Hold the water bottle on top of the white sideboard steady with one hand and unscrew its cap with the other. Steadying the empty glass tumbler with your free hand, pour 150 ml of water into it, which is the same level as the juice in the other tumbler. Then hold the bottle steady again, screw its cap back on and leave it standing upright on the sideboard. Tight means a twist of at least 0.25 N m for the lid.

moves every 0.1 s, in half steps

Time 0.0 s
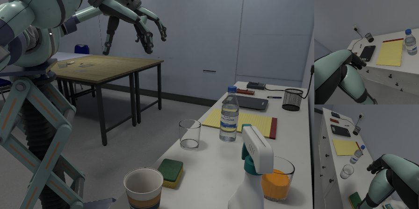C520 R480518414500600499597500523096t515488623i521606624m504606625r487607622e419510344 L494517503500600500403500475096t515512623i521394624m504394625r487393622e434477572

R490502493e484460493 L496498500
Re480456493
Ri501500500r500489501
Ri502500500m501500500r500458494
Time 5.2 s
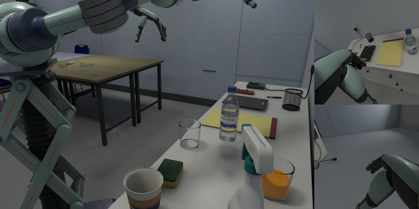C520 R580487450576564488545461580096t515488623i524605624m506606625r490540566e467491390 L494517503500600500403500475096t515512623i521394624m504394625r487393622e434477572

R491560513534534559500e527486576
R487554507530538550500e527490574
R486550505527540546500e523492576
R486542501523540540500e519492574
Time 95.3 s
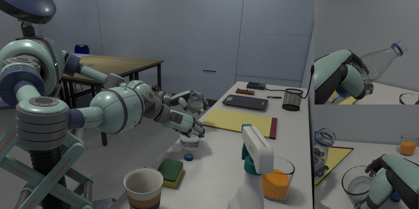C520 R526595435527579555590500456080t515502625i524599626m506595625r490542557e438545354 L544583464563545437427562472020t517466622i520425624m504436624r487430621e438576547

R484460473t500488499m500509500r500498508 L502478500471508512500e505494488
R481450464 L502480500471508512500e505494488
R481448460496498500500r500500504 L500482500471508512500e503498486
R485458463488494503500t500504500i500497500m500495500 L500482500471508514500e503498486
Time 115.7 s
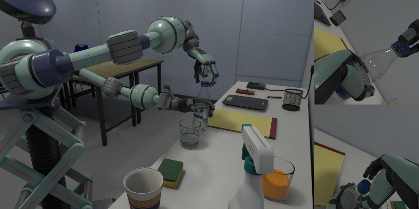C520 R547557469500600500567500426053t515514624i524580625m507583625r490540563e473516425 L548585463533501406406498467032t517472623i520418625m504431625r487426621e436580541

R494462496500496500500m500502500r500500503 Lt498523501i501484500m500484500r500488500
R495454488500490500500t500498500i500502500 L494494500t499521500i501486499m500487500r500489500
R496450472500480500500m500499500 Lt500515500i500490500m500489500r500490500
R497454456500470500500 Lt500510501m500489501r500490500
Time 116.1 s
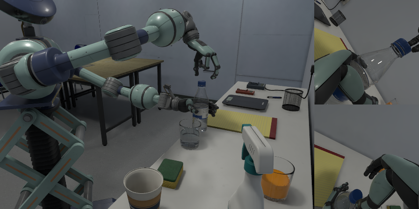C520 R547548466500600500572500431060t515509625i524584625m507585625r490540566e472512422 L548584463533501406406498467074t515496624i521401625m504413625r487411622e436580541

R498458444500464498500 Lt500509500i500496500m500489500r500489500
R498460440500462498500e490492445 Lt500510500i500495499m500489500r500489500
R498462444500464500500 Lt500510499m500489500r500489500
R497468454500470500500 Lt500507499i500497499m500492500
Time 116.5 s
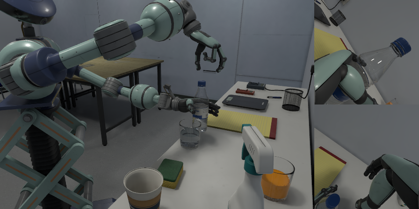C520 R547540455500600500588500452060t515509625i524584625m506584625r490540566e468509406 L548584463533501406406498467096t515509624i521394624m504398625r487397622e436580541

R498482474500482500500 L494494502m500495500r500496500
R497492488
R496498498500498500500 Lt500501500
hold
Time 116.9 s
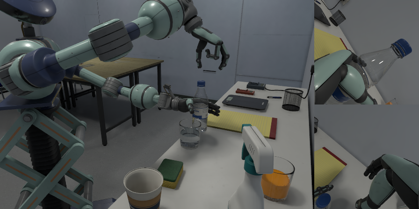C520 R548538451500600500591500459060t515509625i524584625m506584625r490540566e467509401 L548584463533501405406498467096t515512623i521395625m504394625r487393622e436580541

hold
L494494506
L489494519i500497499
L485494537
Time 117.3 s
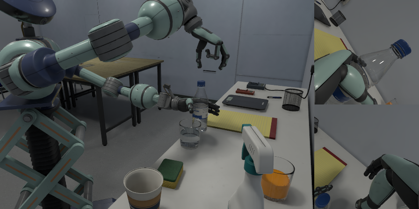C520 R548538451500600500591500460060t515509625i524584625m506584625r490540566e467509401 L547584464533501405406498467096t515512623i521395624m504394625r487393622e436580543

L480494553
L475490562i500501500
L473484566
L473476566
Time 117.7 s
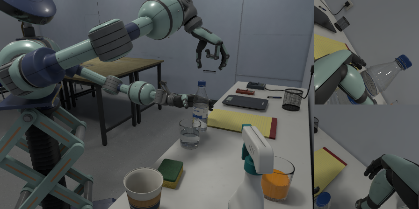C520 R548538451500600500591500459060t515509625i524584625m506584625r490540566e467509401 L543583477533501406406498467096t515512623i521394624m504394625r487393622e433581557

L475462564
L475452564e492472558
L480454553e495476542
L483468535e498480526
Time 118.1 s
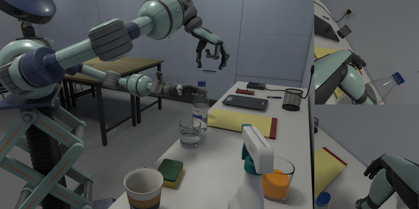C520 R548538451500600500591500459060t515509625i524584625m506584625r490540566e467509401 L539574490533501406406498467096t515512623i521394624m504394625r487393622e430577571

L489484515
hold
hold
hold
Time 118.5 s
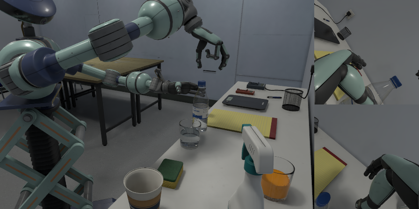C520 R548538451500600500591500459060t515509625i524584625m506584625r490540566e467509401 L538572492533501406406498467096t515512623i521394624m504394625r487393622e429575574

hold
hold
R494498500
hold
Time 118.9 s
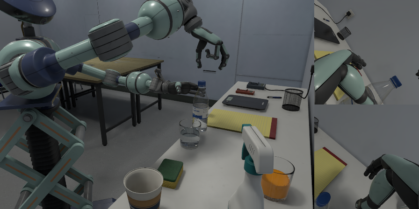C520 R547538451500600500591500459060t515509625i524584625m506584625r490540566e467509401 L538572492533501406406498467096t515512623i521394624m504394625r487393622e429575574

R494498500 L496500498
hold
hold
hold
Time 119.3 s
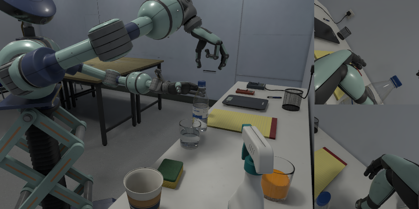C520 R547538451500600500591500459060t515509625i524584625m506584625r490540566e467509401 L538573491533501406406498467096t515512623i521394624m504394625r487393622e429576574

hold
hold
hold
hold
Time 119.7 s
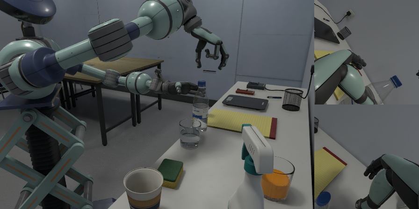C520 R547538451500600500591500459060t515509625i524584625m506584625r490540566e467509401 L538573491533501406406498467096t515512623i521394624m504394625r487393622e429576574

hold
hold
hold
hold
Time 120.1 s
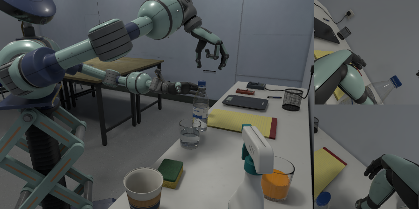C520 R547538451500600500591500459060t515509625i524584625m506584625r490540566e467509401 L538573491533501406406498467096t515512623i521394624m504394625r487393622e429576574

hold
hold
hold
hold
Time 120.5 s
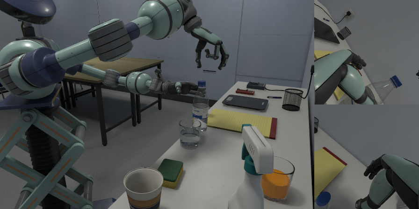C520 R547538451500600500591500459060t515509625i524584625m506584625r490540566e467509401 L538573491533501406406498467096t515512623i521394624m504394625r487393622e429576574

hold
hold
hold
hold
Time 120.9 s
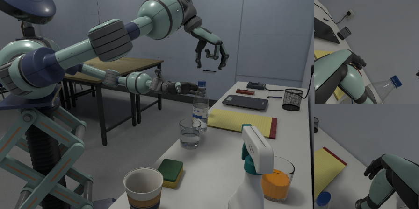C520 R547538451500600500591500459060t515509625i524584625m506584625r490540566e467509401 L538573491533501406406498467096t515512623i521394624m504394625r487393622e429576574

done
